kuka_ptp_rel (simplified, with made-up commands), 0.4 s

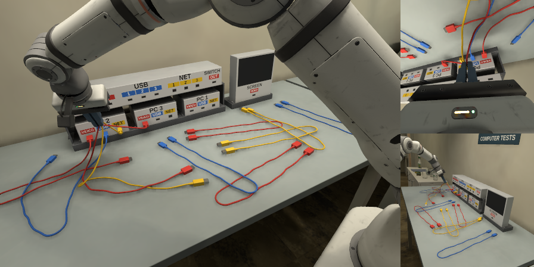R joints -28 41 71 -32 57 75, 729 249 137, 43 -27 -86, 51 86 -1, 3. Torso joints 404. Camera 141 381 412, 65 -55 -53, -67 -74 -5

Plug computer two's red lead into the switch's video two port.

PTP_REL {A1 2.29, A2 -2.40, A3 3.42, A4 2.39, A5 -8.14, A6 -13.12}
GRIP(0.0)
